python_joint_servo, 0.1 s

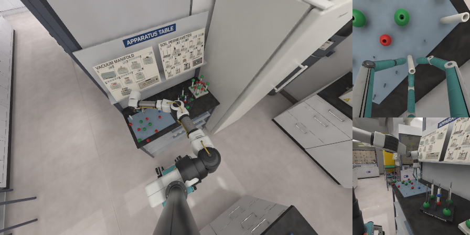R joints 76 8 -90 63 73 -77 41, 716 11 63, 12 1 -99, 96 26 12, 29, tips 0 -21 199, 18 10 200, -18 10 199. Torso joints 456. Base. Camera 37 -32 1111, 39 -20 -90, -45 -89 0
arm.servo_j([1.335, 0.141, -1.575, 1.093, 1.274, -1.352, 0.717])
arm.gripper.move(0.029)
arm.move_thumb(0.000, -0.021, 0.199)
arm.move_index(0.018, 0.010, 0.200)
arm.move_middle(-0.018, 0.010, 0.199)
torso.move(0.456)
base.move(0.000, 0.000, 0.000)

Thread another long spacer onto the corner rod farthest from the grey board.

arm.gripper.move(0.019)
arm.move_thumb(0.000, -0.016, 0.199)
arm.move_index(0.013, 0.007, 0.200)
arm.move_middle(-0.014, 0.008, 0.199)
